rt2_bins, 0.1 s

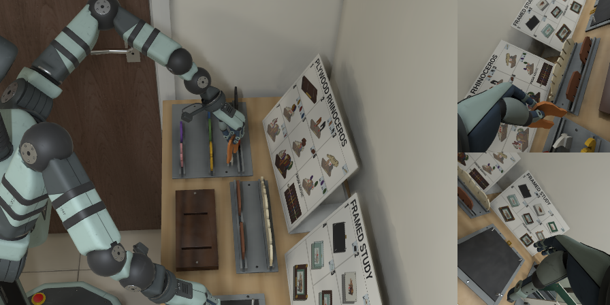R 454 -308 258, 0 0 -100, 100 0 0, 81, tips 13 -10 103, 18 89 104, 3 90 105, -11 90 102. L 578 240 157, 3 0 -100, -90 43 -2, 0, tips 12 -33 105, 13 -48 106, 5 -37 59, -8 -34 52. Base. Camera 473 -968 1522, 5 65 -76, 100 -7 1

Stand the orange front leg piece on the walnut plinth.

0 128 128 128 128 128 128 0 128 128 128 128 128 128 128 128 128 128 128 128 122 121 126 128 127 114 255 128 128 128 128 128 128 128 128 128 128 128 128 128 128 128
